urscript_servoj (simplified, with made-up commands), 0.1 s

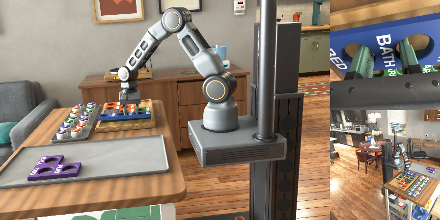R joints 32 26 110 6 45 54, 428 -211 862, 2 8 -100, 100 -1 2, 42. Torso joints 440. Base. Camera 367 1187 1291, -7 -95 -29, -99 9 -7
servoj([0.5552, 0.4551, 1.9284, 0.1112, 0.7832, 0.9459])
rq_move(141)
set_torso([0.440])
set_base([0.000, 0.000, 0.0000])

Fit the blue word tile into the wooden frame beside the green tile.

servoj([0.5554, 0.4632, 1.9308, 0.1133, 0.7720, 0.9434])
rq_move(168)
set_base([0.000, 0.000, 0.0002])
